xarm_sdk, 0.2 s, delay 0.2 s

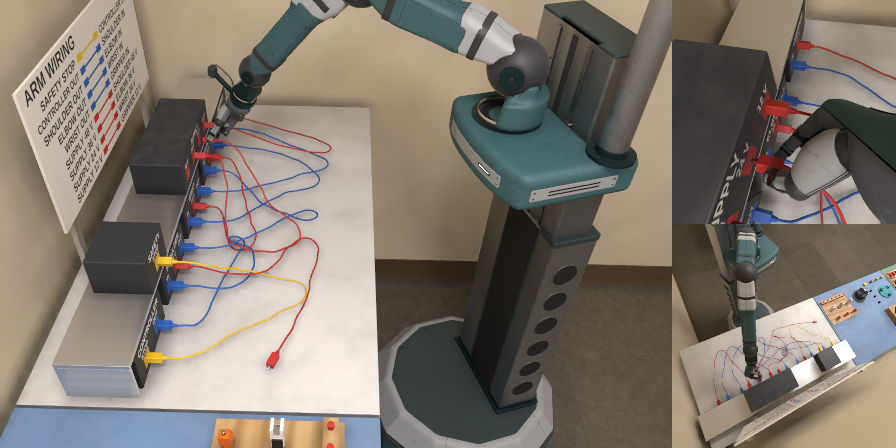R 614 -433 939, 69 20 -70, -34 -76 -55, 4, tips 16 32 124, 16 57 125, 7 45 62. Base. Camera 696 918 1814, -22 -72 -66, -96 28 1
arm.set_servo_cartesian([613.8, -433.3, 938.5, -141.5, -27.3, -44.1])
arm.set_gripper_position(39)
arm.move_thumb(16.1, 31.9, 123.8)
arm.move_index(15.9, 57.5, 125.4)
arm.move_middle(6.7, 45.2, 62.0)
base.move(0.0, 0.0, 0.0)

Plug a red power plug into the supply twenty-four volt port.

arm.set_servo_cartesian([618.6, -434.8, 939.2, -141.4, -27.3, -44.1])
arm.set_gripper_position(0)
arm.move_thumb(17.6, 51.1, 116.7)
arm.move_index(19.8, 38.6, 117.5)
arm.move_middle(6.7, 45.2, 63.0)
